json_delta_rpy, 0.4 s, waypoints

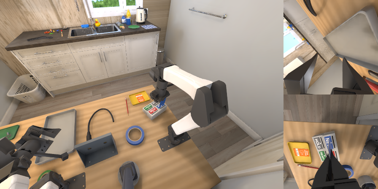R 276 -328 886, 2 1 -100, -97 -25 -2, 1. L 280 301 868, 86 -7 -50, -29 74 -61, 75. Camera -86 -30 1406, 64 -26 -73, -38 -93 0

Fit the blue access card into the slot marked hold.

{"right": {"position": {"x": 35.5, "y": 11.0, "z": -9.7}, "rotation": {"roll": 0.0, "pitch": 0.8, "yaw": 0.5}, "grip": 0.00}, "left": {"position": {"x": 0.0, "y": -0.1, "z": 0.0}}}
